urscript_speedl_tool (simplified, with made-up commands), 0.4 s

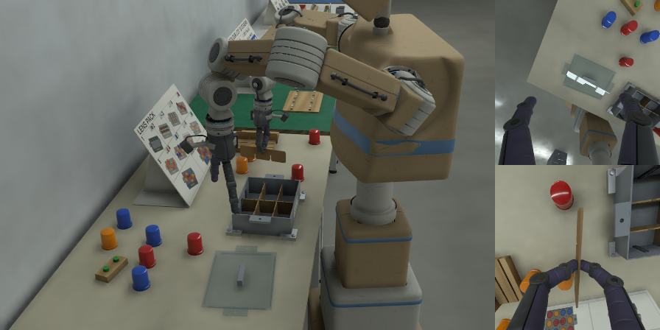R 20 821 1688, -3 100 -4, -38 -4 -93, 0, tips 0 -5 145, 0 7 146. L -76 626 1081, 0 100 0, -34 0 94, 126, tips 0 75 146, 0 -74 147. Base. Camera 933, -2 46 89, 100 4 0

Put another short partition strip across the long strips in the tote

right: speedl(in_tool([0.117, 0.210, 0.009, -0.05, 0.01, 0.17]), a=5)
right: rq_move(255)
right: set_thumb([0.000, 0.000, 0.000])
right: set_index([0.000, 0.000, 0.000])
left: speedl(in_tool([0.001, -0.001, 0.000, 0.00, 0.00, 0.00]), a=5)
left: rq_move(0)
left: set_thumb([0.000, 0.000, 0.000])
left: set_index([0.000, 0.000, 0.000])
set_base([0.000, 0.000, 0.000])
